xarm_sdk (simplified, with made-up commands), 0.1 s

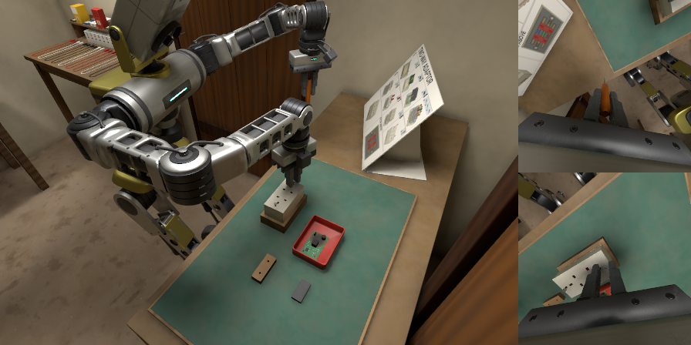R 442 -6 101, 0 0 -100, 48 87 0, 16. L 399 240 236, 0 1 -100, -79 -62 -1, 15. Base. Camera 618 -555 668, -33 65 -68, 91 41 -5
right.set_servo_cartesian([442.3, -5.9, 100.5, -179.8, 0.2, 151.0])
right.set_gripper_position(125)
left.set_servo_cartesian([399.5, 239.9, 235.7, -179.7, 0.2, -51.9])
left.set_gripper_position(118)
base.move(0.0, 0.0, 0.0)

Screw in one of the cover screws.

right.set_servo_cartesian([442.1, -5.7, 100.6, -179.8, 0.2, 179.5])
left.set_gripper_position(0)
base.move(-0.2, 0.0, 0.0)
